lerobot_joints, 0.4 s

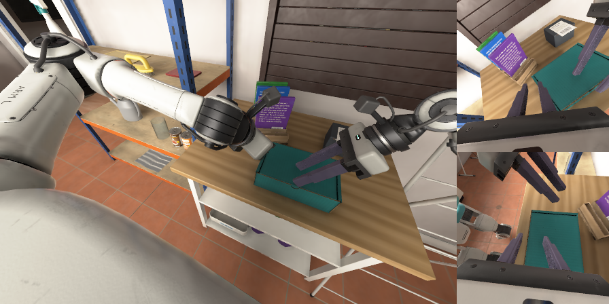R joints 79 35 -71 94 -74 78 -33, 457 -23 108, -12 56 -82, 99 3 -12, 55. L joints 103 43 -102 133 -134 76 71, 503 110 141, 74 -12 -66, -36 -90 -24, 27. Torso joints 260. Base. Camera 142 37 450, 62 32 -72, 46 -89 0
{"right_j1.pos": 78.7, "right_j2.pos": 34.7, "right_j3.pos": -71.5, "right_j4.pos": 94.2, "right_j5.pos": -74.0, "right_j6.pos": 77.6, "right_j7.pos": -32.8, "right_grip.pos": 43, "left_j1.pos": 103.2, "left_j2.pos": 42.8, "left_j3.pos": -101.5, "left_j4.pos": 132.8, "left_j5.pos": -133.6, "left_j6.pos": 76.5, "left_j7.pos": 70.5, "left_grip.pos": 21, "t1.pos": 259.5, "forward.pos": 0.0, "left.pos": 0.0, "turn_left.pos": 0.0}

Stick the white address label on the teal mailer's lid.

{"right_j1.pos": 82.9, "right_j2.pos": 35.6, "right_j3.pos": -74.1, "right_j4.pos": 95.5, "right_j5.pos": -84.5, "right_j6.pos": 76.3, "right_j7.pos": -30.7, "right_grip.pos": 43, "left_j1.pos": 104.0, "left_j2.pos": 42.9, "left_j3.pos": -101.2, "left_j4.pos": 121.7, "left_j5.pos": -121.3, "left_j6.pos": 58.4, "left_j7.pos": 48.1, "left_grip.pos": 21, "t1.pos": 261.2, "forward.pos": 0.1, "left.pos": 0.0, "turn_left.pos": 0.0}
